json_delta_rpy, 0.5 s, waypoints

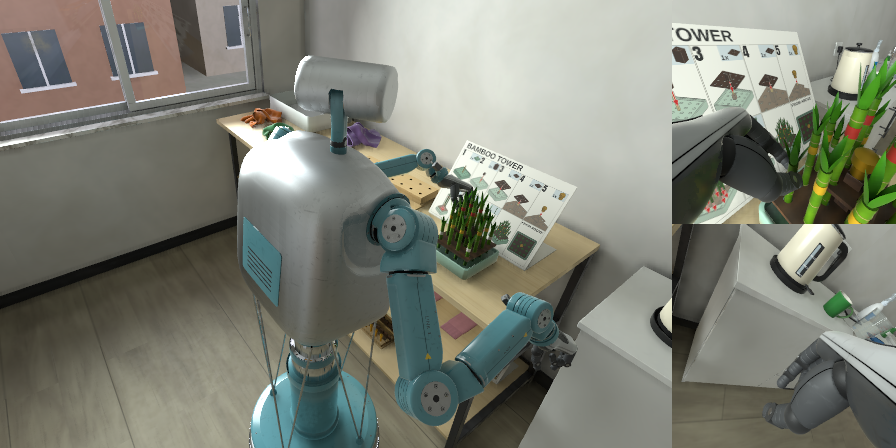R 324 -500 59, 0 0 -100, 82 -57 0, 13, tips 15 27 124, 15 67 125, 7 44 74. L 595 -21 130, -29 -64 -71, -91 41 0, 1, tips 16 -35 124, 16 -57 125, 7 -45 63. Base. Camera -452 -688 879, 50 65 -57, 81 -59 2

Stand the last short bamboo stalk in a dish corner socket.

{"right": {"grip": 0.14, "thumb": {"thumb_x": 0.1, "thumb_y": -0.1, "thumb_z": 0.0}, "index": {"index_x": 0.0, "index_y": 0.1, "index_z": 0.0}, "middle": {"middle_x": -0.1, "middle_y": 0.1, "middle_z": -0.6}}, "left": {"position": {"x": -0.1, "y": 0.0, "z": -13.1}, "rotation": {"roll": 0.0, "pitch": 0.0, "yaw": 0.2}, "grip": 0.00, "thumb": {"thumb_x": 2.1, "thumb_y": -11.8, "thumb_z": -4.1}, "index": {"index_x": 1.5, "index_y": 10.2, "index_z": -3.4}, "middle": {"middle_x": 0.0, "middle_y": -0.1, "middle_z": 0.0}}, "base": {"forward": 0.0, "left": 0.1, "turn_left": 0.0}}
